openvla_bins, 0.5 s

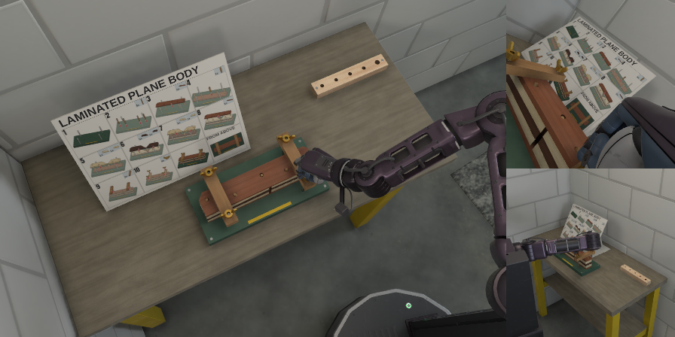R 112 15 1110, -30 24 92, -78 -62 -9, 0, tips 18 37 67, 15 36 103, 5 36 63, -9 34 55, -19 33 51. Base. Camera 1177, 1 -35 -94

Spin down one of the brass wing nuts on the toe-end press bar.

160 130 128 128 128 128 0 128 128 128 127 131 129 128 128 128 128 128 128 128 128 128 128 128 128
